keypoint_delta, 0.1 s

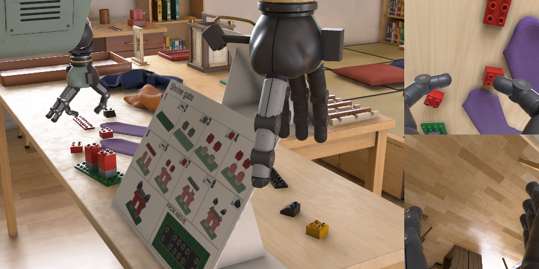R 88 221 603, 1 100 0, 42 0 91, 126, tips 0 -75 145, 23 74 147, 0 74 147, -23 74 147. L -339 490 1621, 2 100 -1, 84 -1 54, 48, tips 0 34 130, 23 -102 129, 0 -31 131, -23 -102 129. Base. Camera 1336, 0 32 95, 100 1 0

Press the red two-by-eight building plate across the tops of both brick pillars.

R500500500 L483506553495500497501500504t500498500i500500500m500500500r500500500 B500500500
